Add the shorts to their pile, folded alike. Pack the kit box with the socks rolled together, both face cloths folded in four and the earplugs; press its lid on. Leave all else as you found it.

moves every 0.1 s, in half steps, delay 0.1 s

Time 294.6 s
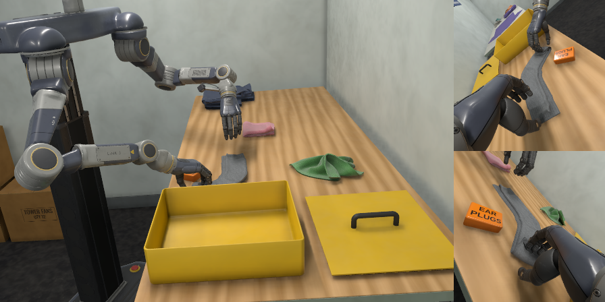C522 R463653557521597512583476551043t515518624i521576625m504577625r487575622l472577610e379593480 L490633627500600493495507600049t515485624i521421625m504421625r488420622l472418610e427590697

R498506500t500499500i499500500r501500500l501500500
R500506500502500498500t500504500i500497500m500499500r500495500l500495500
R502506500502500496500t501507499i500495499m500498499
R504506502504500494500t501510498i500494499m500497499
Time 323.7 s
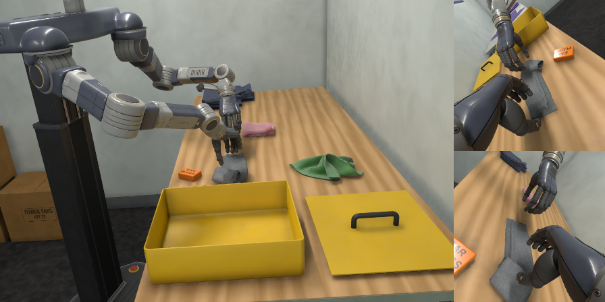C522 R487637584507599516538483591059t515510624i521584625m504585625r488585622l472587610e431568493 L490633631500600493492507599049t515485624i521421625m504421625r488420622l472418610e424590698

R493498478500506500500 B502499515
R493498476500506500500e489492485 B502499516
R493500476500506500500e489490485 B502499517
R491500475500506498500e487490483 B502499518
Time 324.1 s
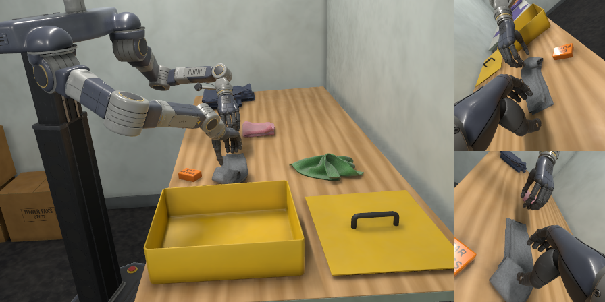C522 R487637584506599516538483591059t515510624i521584625m504585625r488585622l472587610e434567491 L488633636501600493487507599049t515485624i521421625m504421625r488420622l472418610e420590700

R491498475500508498500 B502499519
R490498473500508500500 B502498520
R490500471500508500500 B502498521
R490500469500508500500 B502498522
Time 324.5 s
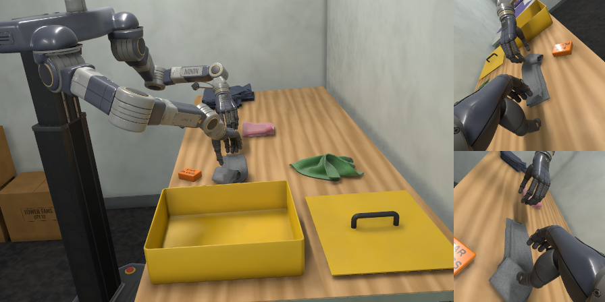C522 R487637584507599516538483591059t515510624i521584625m504585625r488585622l472587610e438564490 L486633642501600493481507598049t515485624i521421625m504421625r488420622l472418610e415590701

R490498469500510500500 B502499523
R488498469500510500500e487482481 B503499524
R488500469500508500500e485484479 B503498524
R490500469500508500500e485484479 B503498524
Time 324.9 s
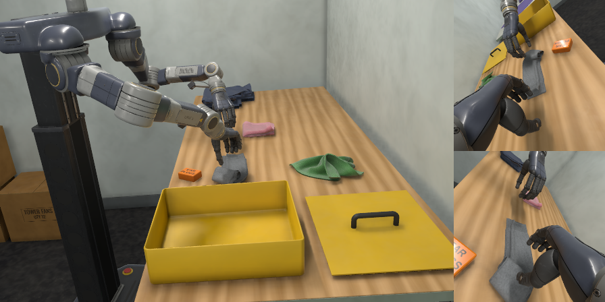C522 R487637584507598516538483591059t515510624i521584625m504585625r488585622l472587610e443561488 L483633649502600493474507596049t515485624i521421625m504421625r488420622l472418610e408590703

R490498467500510500500 B502498524
R490498467500510500500 B502498524
R488498467500510500500 B503498524
R488500469500510500500 B503499523
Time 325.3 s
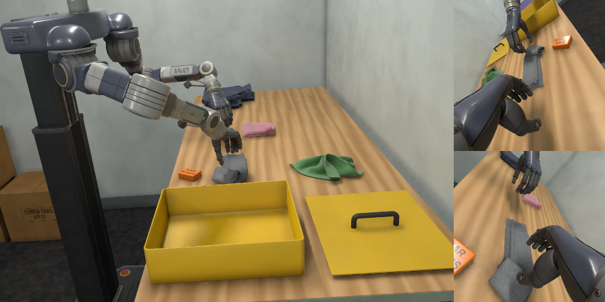C522 R487637584507598516537483591059t515510624i521584625m504585625r488585622l472587610e448557488 L480633655502600493467507594049t515485624i521421625m504421625r488420622l472418610e400590704

R490500469500510500500e487478483 B502499523
R490500469500508500500e487482485 B502498523
R488498471500508500500e483490481 B503498523
R490498471500508500500e481496479 B503499522
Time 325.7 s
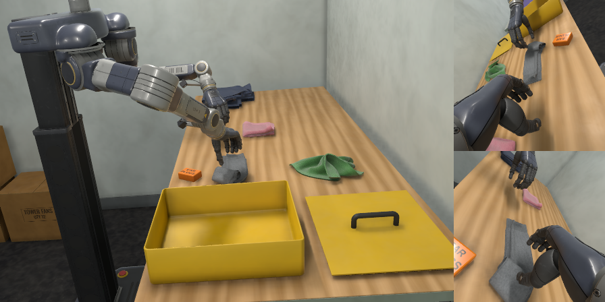C522 R487637585507598516537482591059t515510624i521584625m504585625r488585622l472587610e453552488 L476633662503600493461507592049t515485624i521421625m504421625r488420622l472418610e393590705

R490500471500508500500e474506473 B502499521
R490500473500508500500 B502498520
R489498475500508500500 B502498519
R491498475500508500500 B502499519
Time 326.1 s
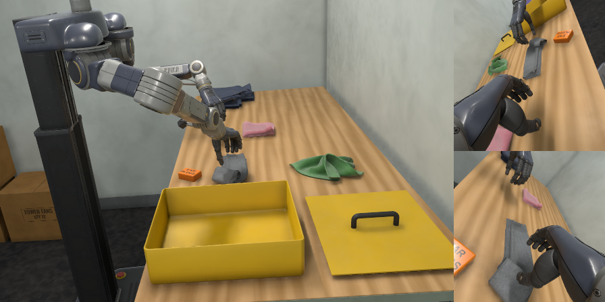C522 R487637585507598516537482591059t515510624i521584625m504585625r488585622l472587610e456554487 L473633667503600493455507589049t515485624i521421625m504421625r488420622l472418610e387590705

R493500476500506500500 B502499517
R493500480500506500500 B502499516
R493500480500506500500 B501499515
R493498482500504500500 B501499513
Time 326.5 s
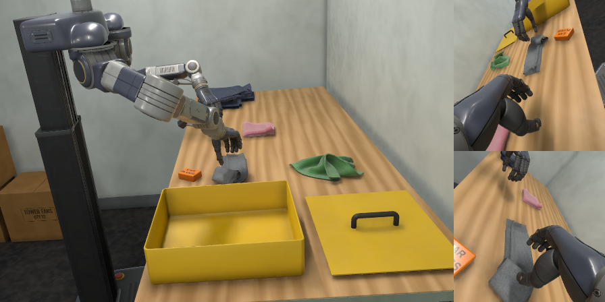C522 R487637585507598516537482591059t515510624i521584625m504585625r488585622l472587610e456557485 L469633672503600494450507586049t515485624i521421625m504421625r488420622l472418610e382590705

R493500484500504500500 B501499511
R495500484500504500500 B501499510
R495500488500504500500 B501499509
R497498490 B501500507
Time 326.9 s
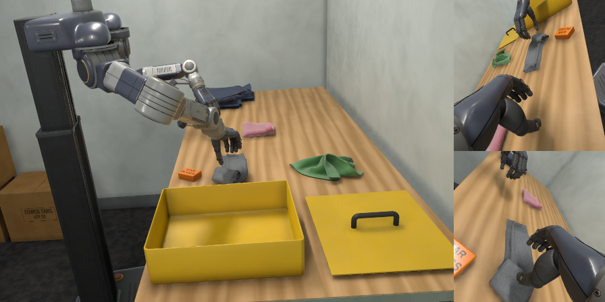C522 R487637585507598516537482591059t515510624i521584625m504585625r488585622l472587610e456559484 L467633674504600494447507585049t515485624i521421625m504421625r488420622l472418610e378590705

R498498492500502500500 B501500505
B500500504
R496500498
hold
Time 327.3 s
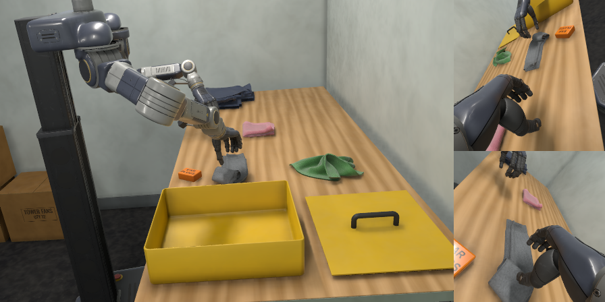C522 R487637585507598516537482591059t515510624i521584625m504585625r488585622l472587610e456559484 L466633676504600494446507584049t515485624i521421625m504421625r488420622l472418610e376590705

hold
hold
R495502482502508500500t500501500r500499500l500498500
R490504465504514498500t500503500i500496500m500496500r500497500l500497500
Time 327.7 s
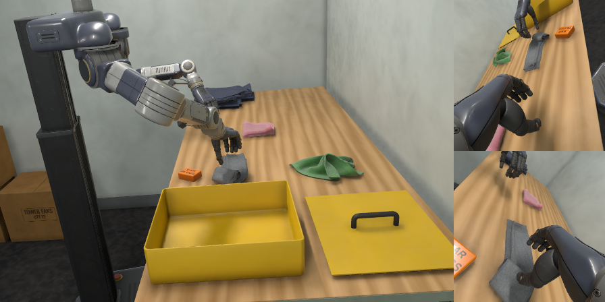C522 R487637585507598516537482591059t515510624i521584625m504585625r488585622l472587610e456560484 L466633676504600494446507584049t515485624i521421625m504421625r488420622l472418610e376590705

R484508459506518498500t501505500i500498500m500499500l500497500
R482514461506520496500t500503500i500497500m500497500r500497500
R482522467506520496500t500503500m500499500l500498500
R482532471506516496500t500506500i500496500m500498500r500498500l500498500
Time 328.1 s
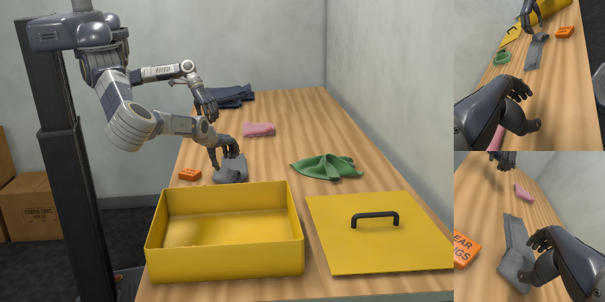C522 R484640576512597520550477584053t515514624i521581625m504582625r488581622l472583610e439570477 L466633675504600494446507584049t515485624i521421625m504421625r488420622l472418610e376590704

R483540477506514496500t500501500i500499500m500499500
R483544483506512498500t500505500i500497500m500498500
R489536491t500498500i500499500m500498500
R496526496500502500500
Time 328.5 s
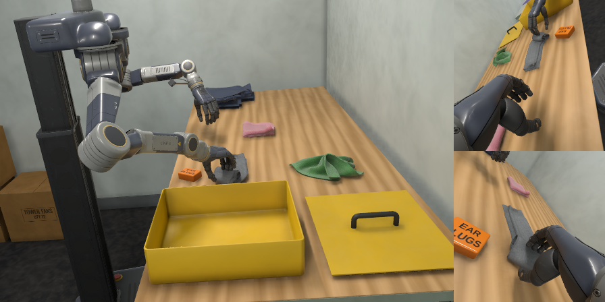C522 R481649572516596522557472577046t515518624i521579625m504580625r488580622l472581610e422582476 L466633676504600494446507584049t515485624i521421625m504421625r488420622l472418610e376590705

R498520500
R498514500
R498508498t500499500
R498506498500500500500t500502500i500498500m500497500r500497500l500498500
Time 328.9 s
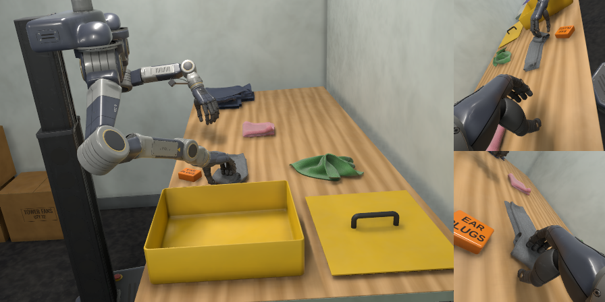C522 R481652572516596522557472577048t515515624i521578625m504579625r488580622l472581610e421584477 L466633676504600494446507584049t515485624i521421625m504421625r488420622l472418610e376590705

R500506500502500498500t500504500m500499500r500494500l500494500
R500506502504500496500t501507500i500496500m500499500r500494500
R502506504506500496500t501508499i500496499m500498499r500496500l500496500
R502506504506500496500m500498500r500497500l500497500
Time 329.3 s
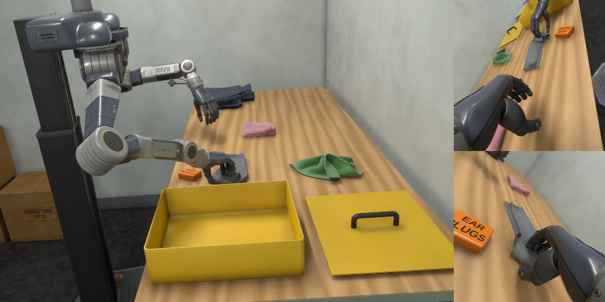C522 R481653572518595524557470577041t515521624i521576625m504578625r488574622l472576610e420584477 L466633676504600494446507584049t515485624i521421625m504421625r488420622l472418610e376590705

R502504502506500496500t500505499i500496499m500497500r500497500l500497500
R500502502506500496500t500501500i500497500
R500502502508500494500t500503500i500497500m500498500r500498500l500498500
R500502502508500494500t500503500i500496500m500498500r500498500l500498500
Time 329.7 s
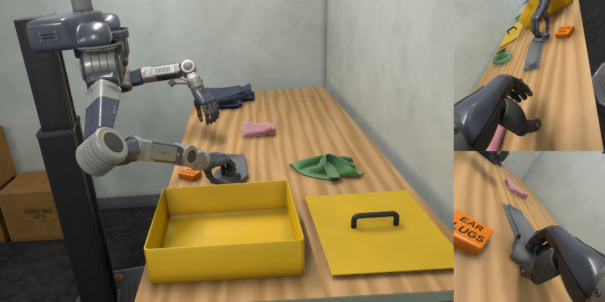C522 R482653573521594528556465575032t516526623i521572625m504574625r488571622l472573610e420585477 L466633676504600494446507584049t515485624i521421625m504421625r488420622l472418610e376590705

R502502502508500494500t500503500r500498500l500498500
R502502502510500493500t500503500i500497500m500498500r500497500l500497500
R500502502512500491500t500503500i500497500m500498500r500497500
R500502502512500491500l500498500
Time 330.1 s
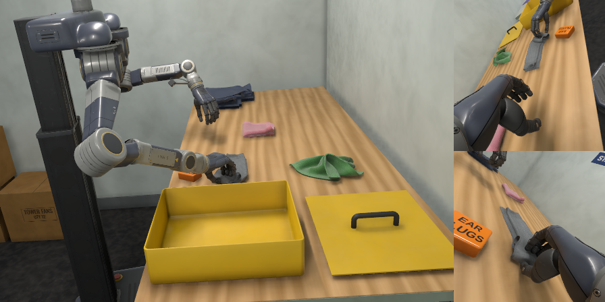C522 R483653574526590535554457572025t516530623i521569625m504571624r488568622l472570610e419585478 L466633676504600494446507584049t515485624i521421625m504421625r488420622l472418610e376590705

Rt500502500i500497500m500498501r500498500l501498500
Rt500502500r500498500l501497500
Ri500497500m500498500r500498500
Rt500503500i500497500m500498500r500497500l500497500
Ri500497500m500498500
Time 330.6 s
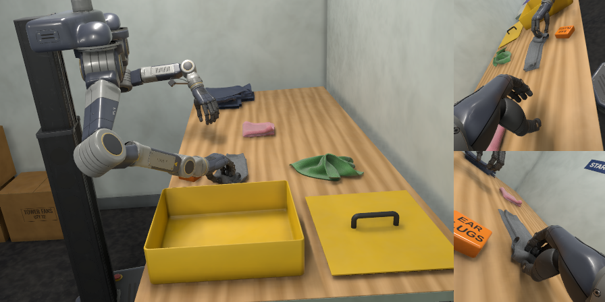C522 R483653575528588538552452571018t516533623i521565625m504567625r488564622l473566610e419586478 L466633676504600494446507584049t515485624i521421625m504421625r488420622l472418610e376590705

Ri500497500m500498500r500497500l500498500
Rt500503499i500496499m500497499l500498500
Rm500497500r500497500l500498500
hold
Rt500502500
Ri499498500l500499500
hold
Rt500502500i500497500m500498500r500499500l500499500
Rt500503499i500496499r500498500l500499500
Rm500497499l500498500
Rr500498500
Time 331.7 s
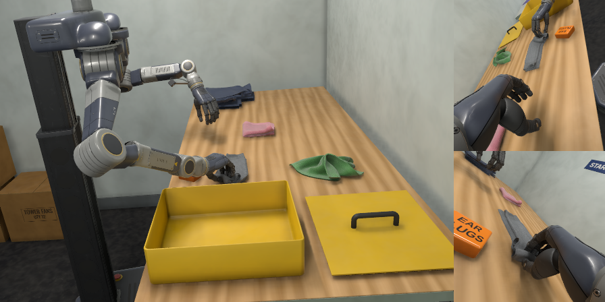C522 R483653575528588538552452571009t515537622i521561625m504563625r488559622l472561610e419586478 L466633676504600494446507584049t515485624i521421625m504421625r488420622l472418610e376590705

hold
Rm500499500
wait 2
R500488504494496502500
R502474508488490507500
R505470510487488511500
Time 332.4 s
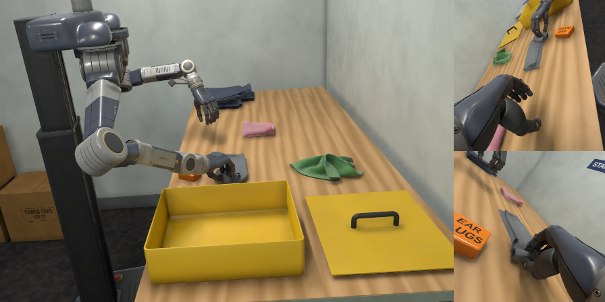C522 R483651575526589536551455573008t515538622i521560624m504562625r488558622l472560610e420585477 L466633676504600494446507584049t515485624i521421625m504421625r488420622l472418610e376590705

R505472510485488511500
R505474512484488509500
R505478514484488509500
R505482516482486509500
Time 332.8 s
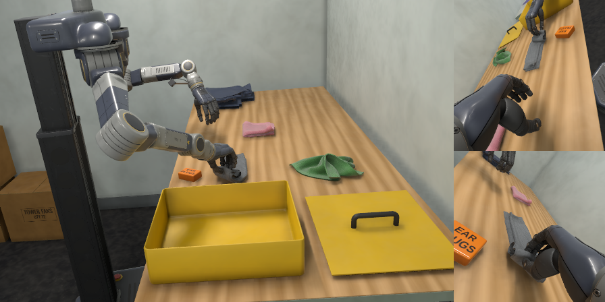C522 R484646577516595527547468582008t515538622i521560624m504562625r488558622l472560610e434575476 L466633676504600494446507584049t515485624i521421625m504421625r488420622l472418610e376590705

R505486518480486509500
R505488522479486509500
R507490522479484509500
R507492522479484509500
